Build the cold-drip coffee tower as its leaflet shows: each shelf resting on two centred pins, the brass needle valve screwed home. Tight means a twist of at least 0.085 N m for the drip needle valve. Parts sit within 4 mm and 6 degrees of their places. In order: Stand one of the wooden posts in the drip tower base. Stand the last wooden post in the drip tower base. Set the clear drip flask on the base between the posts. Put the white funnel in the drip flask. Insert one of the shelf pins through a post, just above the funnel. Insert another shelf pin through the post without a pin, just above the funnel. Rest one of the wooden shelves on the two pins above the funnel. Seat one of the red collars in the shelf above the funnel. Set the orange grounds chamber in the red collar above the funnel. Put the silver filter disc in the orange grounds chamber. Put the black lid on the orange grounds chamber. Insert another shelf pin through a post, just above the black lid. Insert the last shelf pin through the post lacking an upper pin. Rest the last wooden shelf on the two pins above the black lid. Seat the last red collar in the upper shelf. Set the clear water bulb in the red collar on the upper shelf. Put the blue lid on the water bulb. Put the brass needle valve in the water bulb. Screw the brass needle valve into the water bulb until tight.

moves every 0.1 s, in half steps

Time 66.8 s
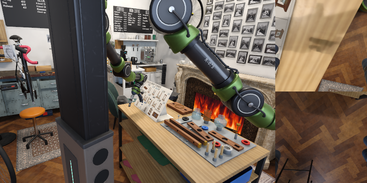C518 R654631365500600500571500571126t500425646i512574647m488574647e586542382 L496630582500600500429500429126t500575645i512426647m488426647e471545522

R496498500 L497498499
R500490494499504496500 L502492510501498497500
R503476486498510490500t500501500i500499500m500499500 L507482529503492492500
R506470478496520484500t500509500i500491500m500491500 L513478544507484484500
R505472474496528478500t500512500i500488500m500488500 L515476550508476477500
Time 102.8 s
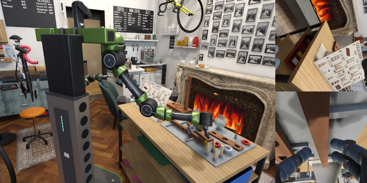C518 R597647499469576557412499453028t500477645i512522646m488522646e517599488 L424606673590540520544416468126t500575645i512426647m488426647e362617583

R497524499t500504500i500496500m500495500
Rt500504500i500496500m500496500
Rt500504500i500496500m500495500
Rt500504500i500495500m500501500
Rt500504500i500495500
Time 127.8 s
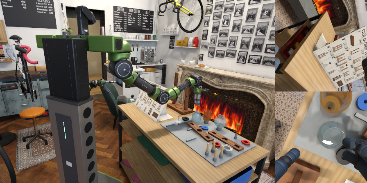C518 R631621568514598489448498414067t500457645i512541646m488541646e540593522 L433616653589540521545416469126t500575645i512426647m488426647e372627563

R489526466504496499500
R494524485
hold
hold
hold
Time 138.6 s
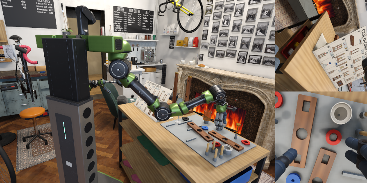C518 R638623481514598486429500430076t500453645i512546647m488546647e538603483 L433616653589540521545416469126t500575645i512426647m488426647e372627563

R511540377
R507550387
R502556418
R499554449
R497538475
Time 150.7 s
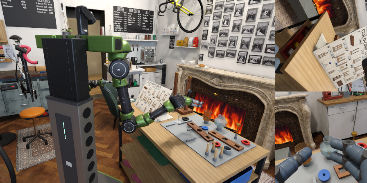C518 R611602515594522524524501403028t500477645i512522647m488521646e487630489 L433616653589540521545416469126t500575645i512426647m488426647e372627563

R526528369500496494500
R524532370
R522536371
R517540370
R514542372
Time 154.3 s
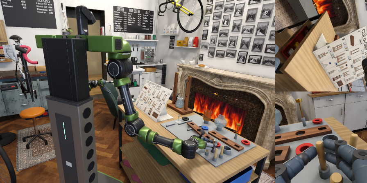C518 R616643459595521525525500403009t500486646i512511647m488512647e495627474 L433616653589540521545416469126t500575645i512426647m488426647e372627563

Rt500505498i500496498m500498499
hold
Rt500505498m500497498
Rm500497499
hold
hold
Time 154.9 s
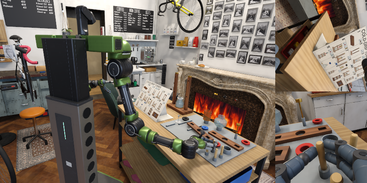C518 R616643459595521525525500403008t500487645i512511647m488512646e495627474 L433616653589540521545416469126t500575645i512426647m488426647e372627563

R497478499
R497456499
R498436501
R497424503
R491410521
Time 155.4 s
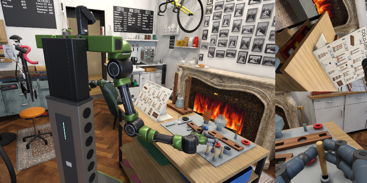C518 R616634459595521525525500403008t500487645i512511647m488512647e495627474 L433616653589540521545416469126t500575645i512426647m488426647e372627563

R485400543
R480408575499498496500
R476424598496498491500
R478446608493496477500
R482464606489494466500
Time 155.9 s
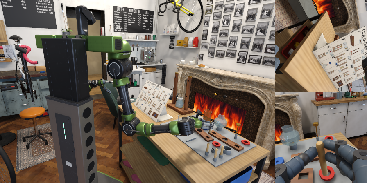C518 R612616475595517525526497403008t500487645i512511647m488512647e489629480 L433616653589540521545416469126t500575645i512426647m488426647e372627563

R485480592487490458500
R488490578486490454500
R491496564486488454500
R493498559487486456500
R494498554487484456500
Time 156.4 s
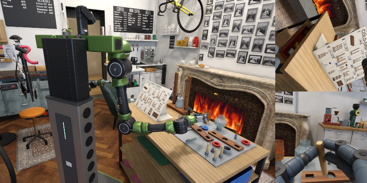C518 R610613492594489532529478407008t500487645i512511647m488512647e482630485 L433616653589540521545416469126t500575645i512426647m488426647e372627563

R494498554489484455500
R494498556489482455500
R495500558489482457500
R495500558490480459500
R495500558490478459500
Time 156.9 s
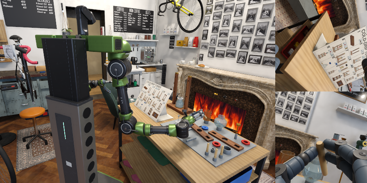C518 R609613504583465544530462413008t500487645i512511647m488512647e486630486 L433616653589540521545416469126t500575645i512426647m488426647e372627563

R494500561490476459500
R495500562490474459500
R495500564491472461500
R496500566490472463500
R495502569488470464500
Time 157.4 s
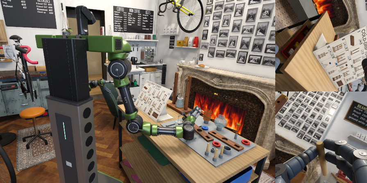C518 R608613520556446562532445423008t500487645i512511647m488512647e497627485 L433616653589540521545416469126t500575645i512426647m488426647e372627563

R496500571489468466500
R494500571487466467500
R493500574485466467500
R493500576484466470500t500504499m500496498
R492500578483466472500
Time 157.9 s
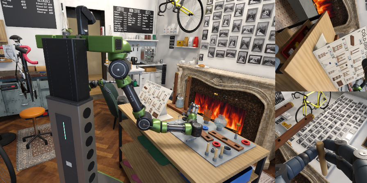C518 R606613536525442578533430437008t500487645i512511647m488512647e513622487 L433616653589540521545416469126t500575645i512426647m488426647e372627563

R491500581481466473500
R491500581477466475500
R490500584475466475500
R488500584471466477500
R486500585470468478500
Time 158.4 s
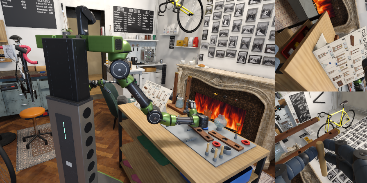C518 R604614555493454588532415458008t500486645i512511647m488512646e528612492 L433616653589540521545416469126t500575645i512426647m488426647e372627563

R486498585468470478500
R485498586466472479500
R485498586462474481500
R482498585460478479500
R481498583460482479500
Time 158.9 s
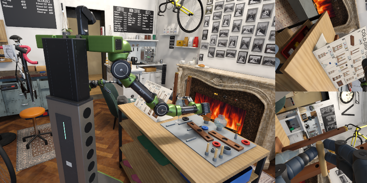C518 R600615573468481593524404488008t500486646i512511647m488512646e537603502 L433616653589540521545416469126t500575645i512426647m488426647e372627563

R481498583459486478500
R479498582459488478500
R478498580458490476500
R475498577460492475500
R474496575459496473500
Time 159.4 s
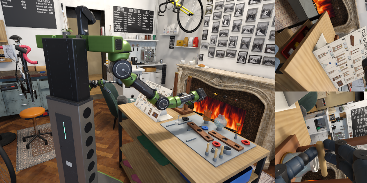C518 R596617591459516590507402520008t500486646i512511647m488512646e539598514 L433616653589540521545416469126t500575645i512426647m488426647e372627563

R471496574461498472500
R472496571462502470500
R470498570462502470500
R467498569464504469500
R462498573465506466500
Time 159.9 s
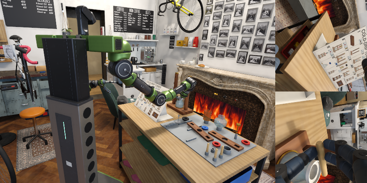C518 R590617607467549581486413547008t500486646i512511647m488512646e534596527 L433616653589540521545416469126t500575645i512426647m488426647e372627563

R453498581469508465500
R443498589471508466500
R440498586479506474500
R447498577486504482500
R469500553
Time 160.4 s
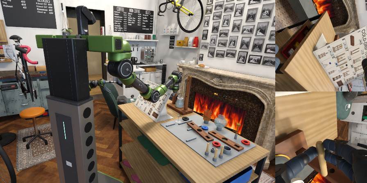C518 R580618625484569571471428564008t500486646i512511647m488512646e525596540 L433616653589540521545416469126t500575645i512426647m488426647e372627563

R494498533498502494500
R505498513
R504498505
hold
hold
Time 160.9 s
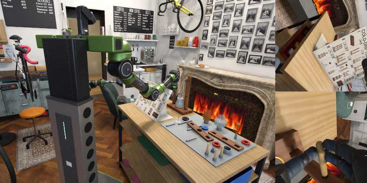C518 R579618629486570570470430565008t500486646i512511647m488512646e524594543 L433616653589540521545416469126t500575645i512426647m488426647e372627563

hold
hold
R504500499500498500500
R508500499500496500500m500498499
R513500501
R515498505
